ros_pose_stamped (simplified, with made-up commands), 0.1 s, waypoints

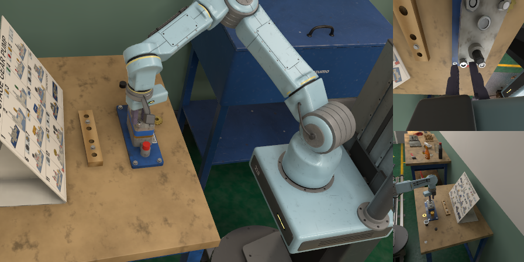R 532 -167 113, -1 2 -100, -96 -29 0, 19. Camera 821 788 1071, -32 -65 -69, -94 28 17
pose: {position: {x: 0.5322, y: -0.1665, z: 0.1131}, orientation: {x: -0.802, y: 0.598, z: 0.008, w: 0.004}}
gripper: {position: 0.0188}

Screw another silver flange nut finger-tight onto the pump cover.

pose: {position: {x: 0.5284, y: -0.1605, z: 0.1129}, orientation: {x: -0.949, y: 0.316, z: 0.004, w: 0.002}}
